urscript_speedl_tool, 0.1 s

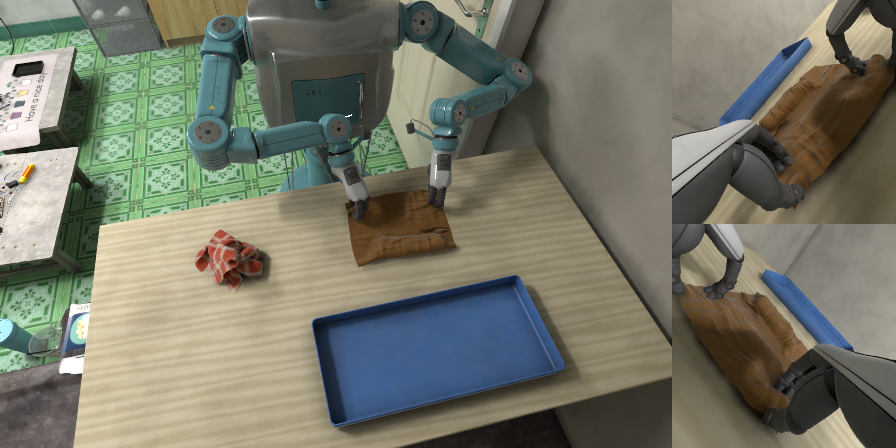R 38 862 607, 0 100 -1, 38 -1 -92, 22, tips 15 21 125, 21 56 126, 4 60 125. L 239 862 642, 0 100 -1, 3 1 100, 26, tips 15 -22 125, 22 -62 125, 4 -63 125. Base. Camera 877, -2 84 54, 100 2 0

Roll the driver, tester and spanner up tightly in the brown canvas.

speedl(in_tool([0.000, 0.010, 0.000, 0.00, 0.00, 0.00]), a=5) # right
rq_move(232) # right
set_thumb([0.001, 0.019, 0.001]) # right
set_index([0.000, -0.012, 0.008]) # right
set_middle([0.000, -0.016, 0.000]) # right
speedl(in_tool([-0.002, -0.015, 0.000, 0.00, 0.00, 0.00]), a=5) # left
rq_move(215) # left
set_thumb([0.000, -0.015, 0.001]) # left
set_index([0.000, 0.015, 0.000]) # left
set_middle([0.000, 0.013, 0.000]) # left
set_base([0.000, 0.000, 0.00])
